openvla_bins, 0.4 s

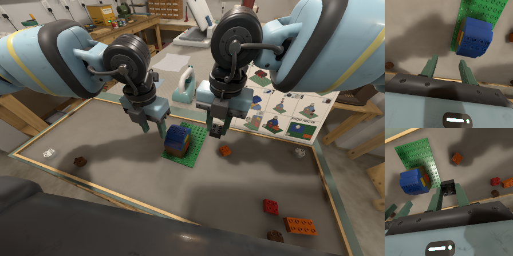R 67 0 354, 0 66 75, 93 27 -24, 31. L -117 9 398, 0 66 75, 93 28 -24, 52. Base. Head 10 49. Camera 442, 0 -66 -75

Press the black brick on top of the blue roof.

65 110 145 128 128 128 0 62 143 130 128 130 132 120 128 128 128 128 128
